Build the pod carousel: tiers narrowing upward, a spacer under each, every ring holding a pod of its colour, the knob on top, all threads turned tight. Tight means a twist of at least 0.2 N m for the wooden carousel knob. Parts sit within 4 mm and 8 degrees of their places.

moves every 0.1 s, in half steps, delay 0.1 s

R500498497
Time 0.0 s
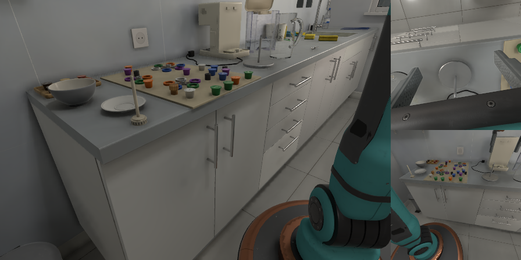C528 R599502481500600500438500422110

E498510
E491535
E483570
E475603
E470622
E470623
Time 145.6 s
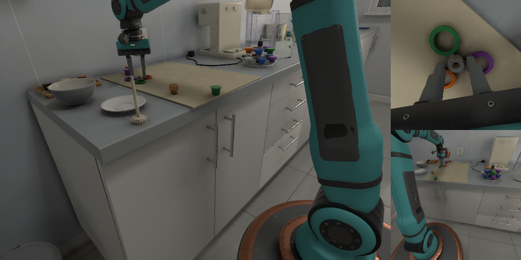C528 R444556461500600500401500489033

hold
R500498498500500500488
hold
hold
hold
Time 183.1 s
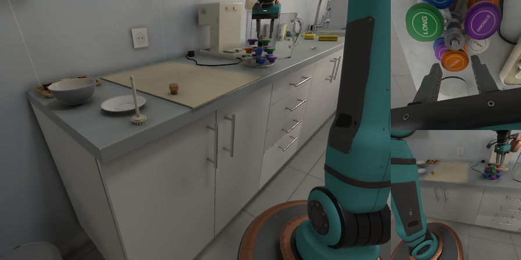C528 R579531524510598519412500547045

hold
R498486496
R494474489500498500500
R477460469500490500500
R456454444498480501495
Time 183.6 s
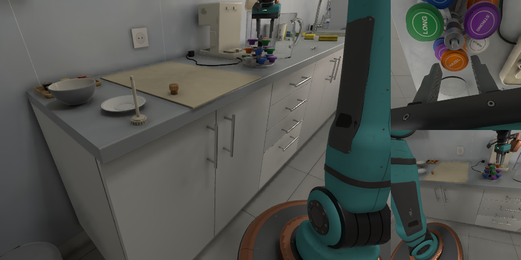C528 R578529524510598519412500547045

R427458412496468502500
R404470387495458503500
R388486370493450503500
R379500360493446503500
R375510358492446502500
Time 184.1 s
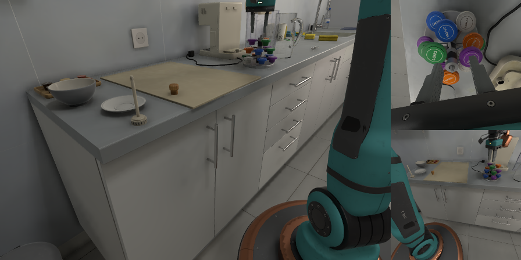C528 R563524507505598518403500526040

R373516357492444502500
R373522358490444502500
R372526358490444501500
R373528359490444500500
R373528360490446499500
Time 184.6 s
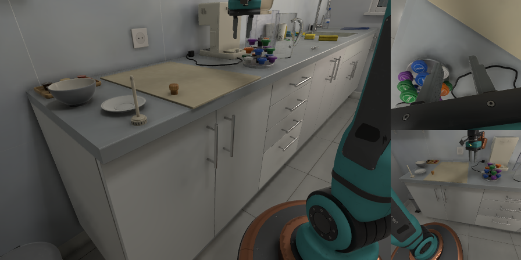C528 R540527481499599514400501490040

R374528360490446499500
R374528361490446498500
R373530360490444499500
R374530361492444499500
R374532361492444499500
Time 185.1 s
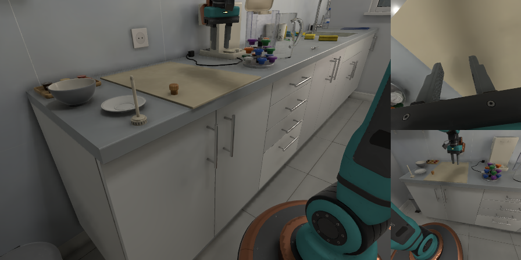C528 R516533455498600508410501456040

R372532361493446496500
R374532363493446496500
R377534367492448497500
R391534378493452496500
R407534395493458496500
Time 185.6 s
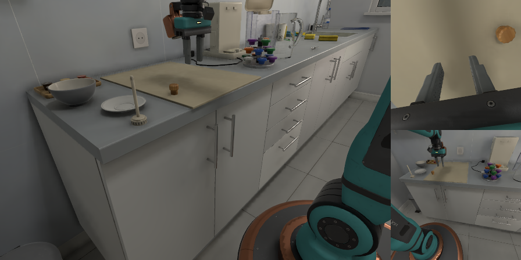C528 R492539430499600503431501428040

R431532423495468497500
R453526448496478498500
R473518470
hold
hold
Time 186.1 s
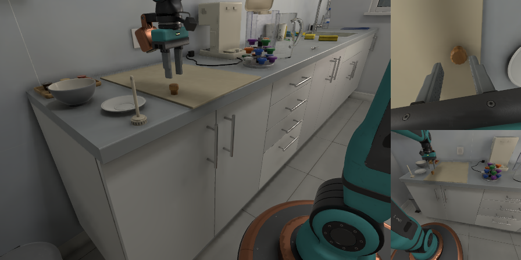C528 R481545418501600500445501417040

hold
hold
hold
hold
hold
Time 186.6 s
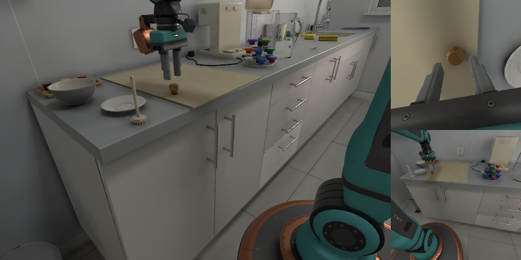C528 R481545417500600500445500416040

R503498501
hold
hold
R504506502
R504512502
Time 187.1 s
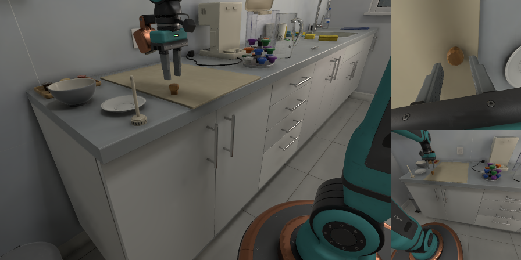C528 R481545417500600500445500416040

R504526502
R503534501
R502540499
R502538499
R502528499
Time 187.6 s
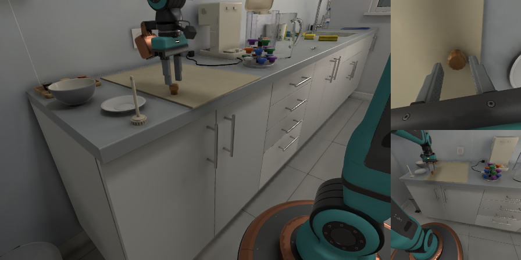C528 R481551418500600500445500416040

hold
R502508499
hold
hold
R502498499501500502486
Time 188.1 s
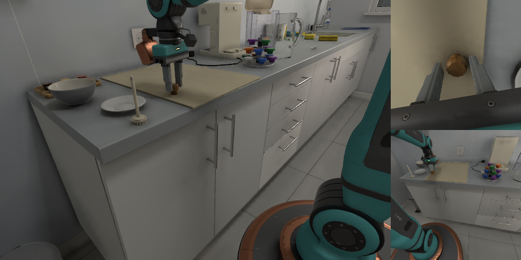C528 R481554418500600500445500416040

R502498499
hold
R502500499500500500500
hold
hold
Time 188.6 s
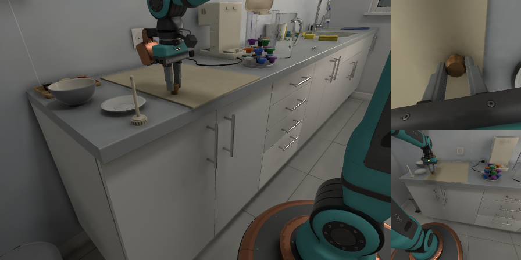C528 R481554418500600500445500416028

hold
R503488501
R508476504500496500500
R521460522500488500500
R542448542500476500500
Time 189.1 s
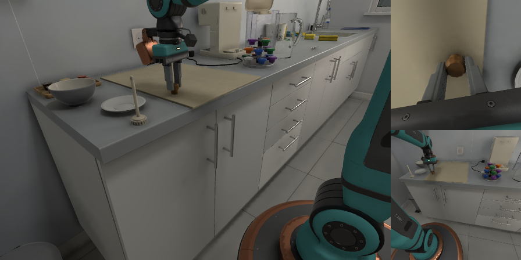C528 R481553418500600500446500416028

R568444570500462500500
R591442595500450500500
R606444611500442500500
R615448620500436500500
R617452626500434500500
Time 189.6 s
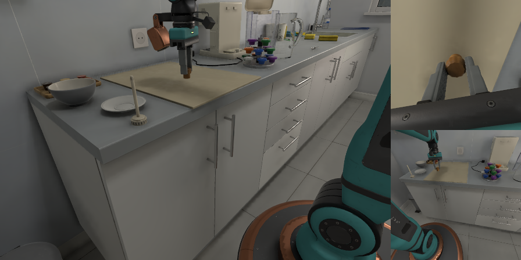C528 R495543433500600500470500405028

R619454628502432499500
R620456627502432498500
R621456626502430498500
R622456626502432498500
R621456628500432498500
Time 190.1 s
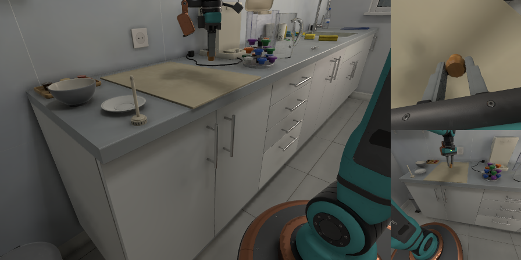C528 R517534457500600500514500401028

R621458628500432498500
R622458629501430498500
R623458629501430498500
R623458628501430498500
R621458629501432498500
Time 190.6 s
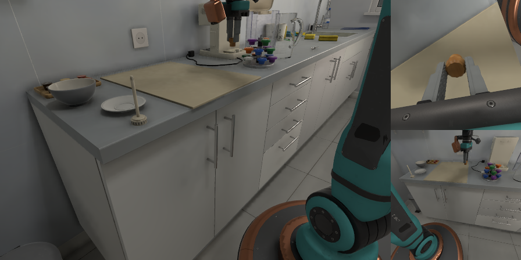C528 R539527481500600499555500417028

R620460627501432498500
R619462625501432498500
R616464621501434499500
R606470610502440499500
R592478595502448499500
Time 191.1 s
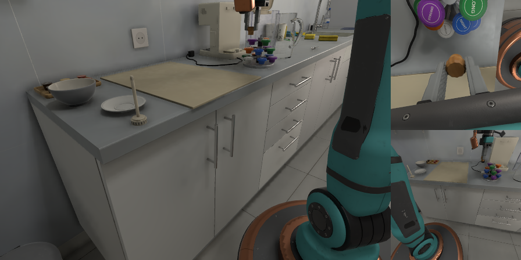C528 R561520504500600500585500448028

R569490571502462499500
R547500549502474499500
R526502526
hold
hold
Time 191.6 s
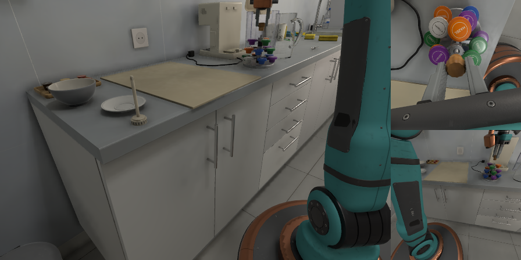C528 R572518516500600500595500468028

R502498499
hold
hold
R499500498
R499502496500498500500
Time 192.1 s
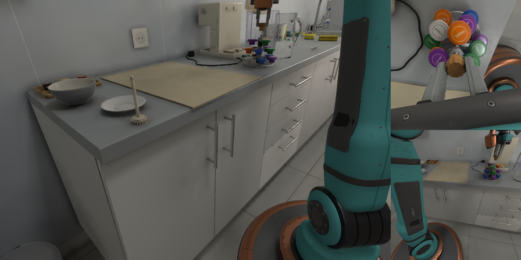C528 R573519517500600500595500468028

R498506494
R500510494
R501512496500500500500
R501512496
R501512497
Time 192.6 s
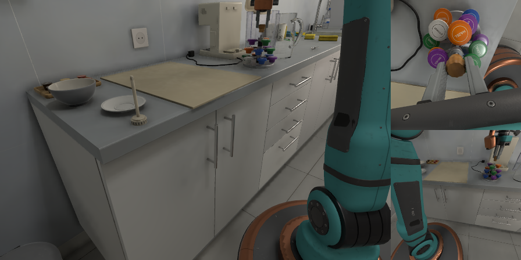C528 R572521516500600500595500469028

R499512496
R499512496
R499512496
R501512497
R501512497
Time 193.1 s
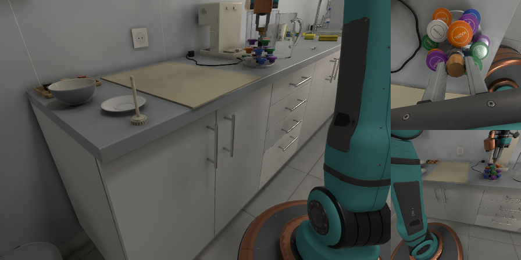C528 R572523516500600500595500469028

R501512497
R499496498
hold
hold
hold
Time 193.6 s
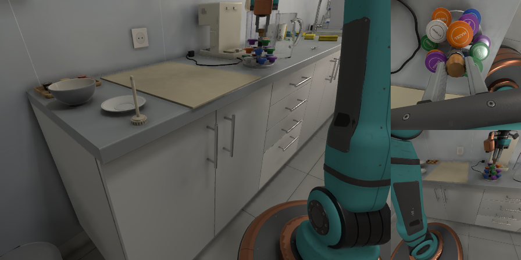C528 R572524516500600500595500468028

hold
hold
R501496497500544500500
R501496497500590500500
R501496497500630500500
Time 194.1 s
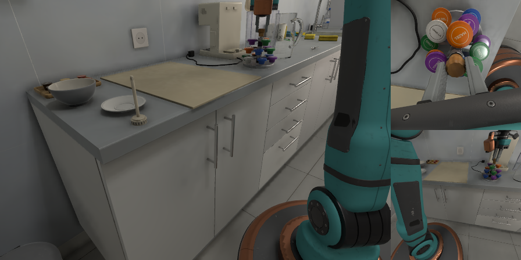C528 R572524516500600500592500461028

R499498498500648500500
R499498498500652500500
R500498497500654500500
R501498498500654500500
R501498498500656500500
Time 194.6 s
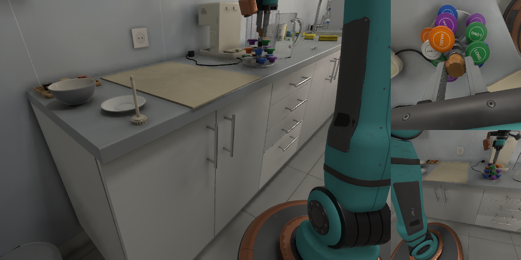C528 R572524516500600500523500403028

R500498498500656500500
R500498500500656500500
R500498500500656500500
R500498500500656500500
R500498500500656500500
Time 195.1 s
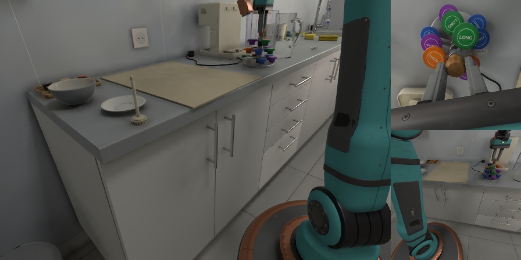C528 R572524516500600500430500429028

R500498500501654498500
R500498500501654498500
R500498500501654498500
R500498500500656500500
R500498500502656500500
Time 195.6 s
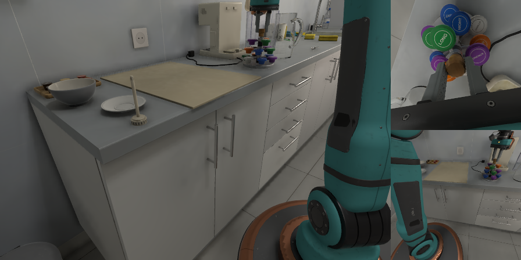C528 R572524516500600500402500521028

R500498500502656499500
R500498500502656499500
R500498500502656499500
R501498498501656498500
R501498498500656500500
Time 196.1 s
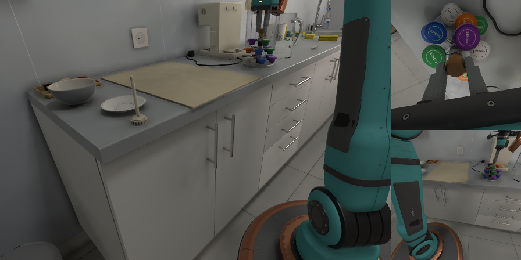C528 R572524516500600500466500594028

R500498498500654500500
R500498500500654500500
R500498500500654500500
R500498500500656500500
R500498500500648500510
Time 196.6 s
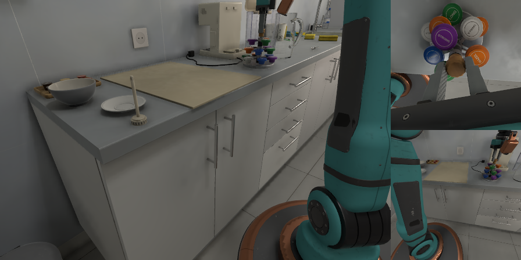C528 R572525516500600500561500579028

R500498500500612500500
hold
hold
R500496496500502500500
R501498496500456500500
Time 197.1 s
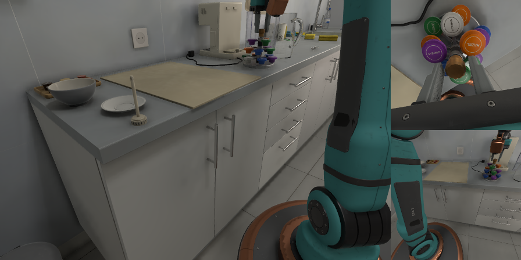C528 R572525517500600500595500532038

R501498496500410500500
R501498496500370500500
R499496497500352500500
R500496497500344500500
R500496497500342500500
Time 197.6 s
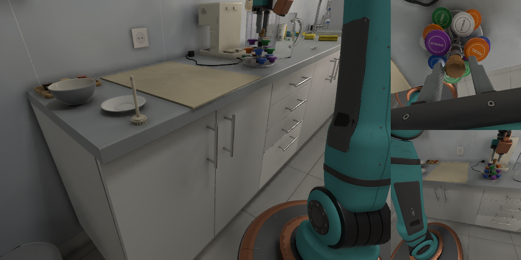C528 R572525517500600499557500582038

R501498497500340500500
R499498498502340499500
R500498498502340500500
R500496496502340500500
R501496496500340500500
